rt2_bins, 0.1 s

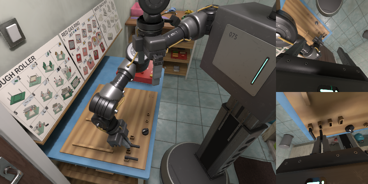R 542 -37 91, -38 22 -90, -51 -86 0, 7. L 455 -47 487, 0 0 -100, 0 100 0, 110. Base. Camera 621 331 779, -24 -69 -69, -94 33 0

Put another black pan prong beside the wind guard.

0 125 123 138 128 128 128 255 128 128 128 128 128 128 0 128 128 128
